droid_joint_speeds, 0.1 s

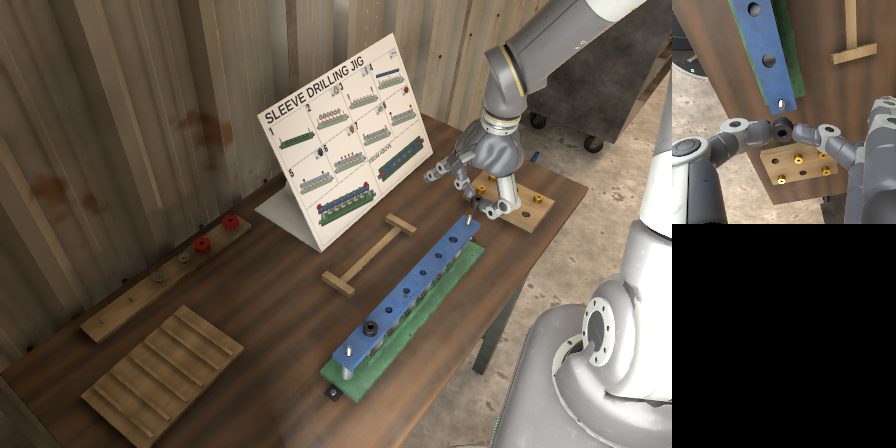R joints 69 23 16 123 -21 41 -27, 316 -361 130, 1 -1 -100, 87 -49 1, 19, tips 0 -23 158, 30 105 172, 0 18 160, -30 97 175. Torso joints 814. Base. Camera 217 410 816, 32 -62 -72, -88 -47 2

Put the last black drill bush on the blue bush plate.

[-0.33, -0.07, 0.05, 0.32, -0.10, -0.22, 0.21, 0.98, 0.000, 0.000, 0.000, 0.000, 0.000, 0.000, 0.000, 0.000, 0.000, 0.000, 0.000, 0.000, 0.000, 0.000, 0.000, 0.00]
